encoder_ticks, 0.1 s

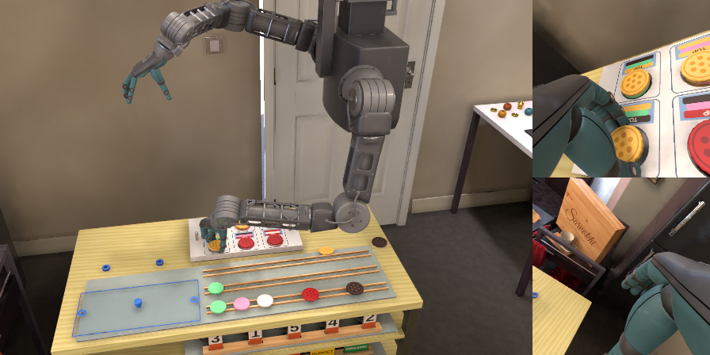R joints 107 18 -92 80 -108 79 -116, 636 -9 488, 0 0 -100, 100 0 0, 96, tips 15 -12 123, 21 106 124, 4 106 125, -13 107 122. L joints 4 13 -11 94 42 -72 -53, 475 156 38, 0 1 -100, -49 87 1, 45, tips 15 -16 124, 24 -75 126, 6 -76 125, -10 -41 61. Torso joints 564. Base. Camera 513 1425 1095, -13 -83 -54, -99 16 -1
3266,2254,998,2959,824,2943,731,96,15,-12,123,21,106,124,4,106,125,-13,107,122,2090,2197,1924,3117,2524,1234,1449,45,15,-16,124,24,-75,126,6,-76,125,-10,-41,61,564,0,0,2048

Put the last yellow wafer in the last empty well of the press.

3266,2254,998,2959,824,2943,731,96,15,-12,123,21,106,124,4,106,125,-13,107,122,2087,2197,1925,3119,2524,1235,1449,30,15,-20,124,23,-74,126,6,-74,125,-10,-41,61,564,0,0,2048
